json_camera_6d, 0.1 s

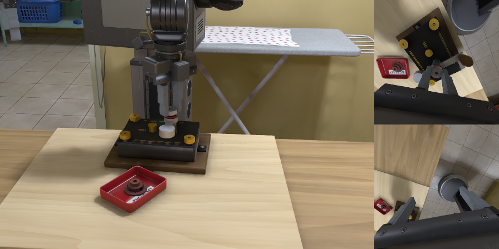R -419 -227 1007, 0 90 44, -48 -39 78, 110. L -36 -36 932, -1 89 45, 76 -29 59, 26. Base. Camera 1390, 1 -89 -45
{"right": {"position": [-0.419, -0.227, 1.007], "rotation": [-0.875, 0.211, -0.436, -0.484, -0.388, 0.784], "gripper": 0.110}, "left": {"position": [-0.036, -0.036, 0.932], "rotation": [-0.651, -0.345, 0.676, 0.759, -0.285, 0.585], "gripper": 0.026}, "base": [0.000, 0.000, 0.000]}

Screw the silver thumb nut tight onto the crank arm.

{"right": {"position": [-0.419, -0.227, 1.007], "rotation": [-0.875, 0.211, -0.436, -0.484, -0.389, 0.784], "gripper": 0.110}, "left": {"position": [-0.036, -0.036, 0.931], "rotation": [-0.210, -0.440, 0.873, 0.978, -0.086, 0.192], "gripper": 0.000}, "base": [0.000, 0.000, 0.000]}
